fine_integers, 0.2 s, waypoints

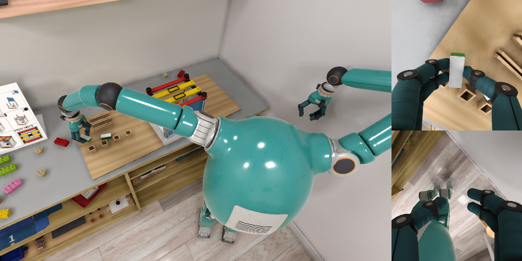R 298 -241 266, 3 1 -100, -6 -100 -1, 31, tips 0 -25 145, 12 23 147, -12 23 147. L 97 806 69, -1 1 -100, 98 -21 -1, 14, tips 0 15 144, 12 -15 146, -12 -16 146. Base. Camera -464 236 1001, 61 3 -79, 15 -99 8
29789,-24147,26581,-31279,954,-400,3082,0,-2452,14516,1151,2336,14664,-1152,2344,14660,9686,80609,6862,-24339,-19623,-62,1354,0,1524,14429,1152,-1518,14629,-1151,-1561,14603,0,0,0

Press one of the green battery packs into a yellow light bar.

29776,-24168,26572,-31312,926,-187,2977,0,-2381,14516,1152,2285,14626,-1151,2289,14593,10191,79838,12262,-24419,-19689,-68,0,0,-1321,12839,1151,839,13546,-1151,777,13523,-71,32,-1
